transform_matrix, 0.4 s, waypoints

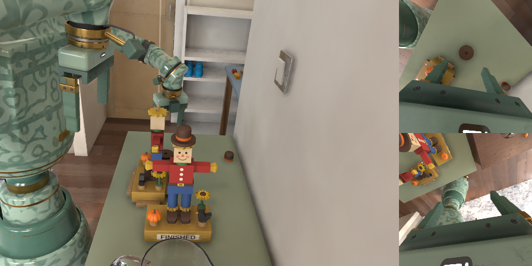R 361 -243 394, -9 0 -100, 0 -100 0, 110. L 415 219 141, -9 10 -99, 82 58 -1, 78. Base. Camera 604 -717 635, -7 88 -48, 99 12 8
right matrix: 0.996 0.001 -0.088 0.361 0.001 -1.000 0.003 -0.243 -0.088 -0.003 -0.996 0.394; gripper: 0.110
left matrix: -0.569 0.818 -0.087 0.415 0.812 0.575 0.103 0.219 0.134 -0.012 -0.991 0.141; gripper: 0.078
base: 0.000 0.000 0.000

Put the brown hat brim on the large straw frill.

right matrix: 0.996 0.001 -0.088 0.361 0.001 -1.000 0.002 -0.243 -0.088 -0.002 -0.996 0.394
left matrix: -0.520 0.851 -0.071 0.409 0.844 0.525 0.110 0.229 0.131 -0.003 -0.991 0.030
